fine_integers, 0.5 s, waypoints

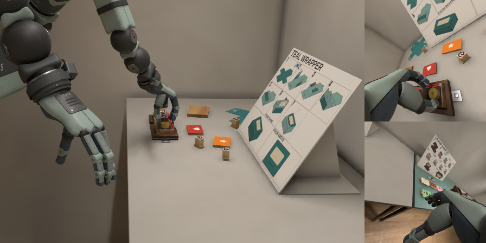R 483 -380 175, 0 0 -100, 94 -34 0, 81, tips 13 -10 103, 18 89 104, 3 90 105, -11 90 102. L 466 245 59, 0 -1 -100, -57 -82 1, 38, tips 12 -16 104, 20 -67 105, 5 -67 105, -8 -34 56. Base. Camera 738 -972 461, -17 93 -31, 98 19 4
48309,-38041,17496,-25721,-17972,11,8060,1253,-1035,10329,1775,8899,10427,330,8963,10528,-1055,8990,10218,46638,24461,5882,29927,-9349,-2,3818,1239,-1593,10432,1995,-6674,10545,532,-6669,10517,-825,-3384,5560,0,0,0

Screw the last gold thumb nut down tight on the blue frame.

48317,-38049,17489,-25722,-17971,12,8060,1251,-1032,10330,1776,8896,10428,329,8961,10529,-1056,8987,10219,46663,24477,4947,29930,-9355,-11,3192,1263,-1861,10412,1993,-6179,10494,530,-6210,10466,-885,-3386,5447,2,0,-3
